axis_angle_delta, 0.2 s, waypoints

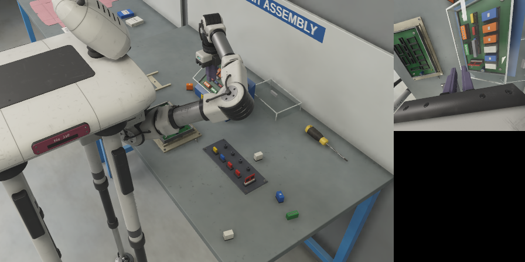R 614 87 180, 0 0 -100, 100 -1 0, 12. Base. Camera -113 -919 1044, 40 62 -68, 83 -56 -1

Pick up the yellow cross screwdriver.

position: 2.4 -3.2 3.9; rotation: -0.07 0.43 -0.90 0.1; gripper: 4.6
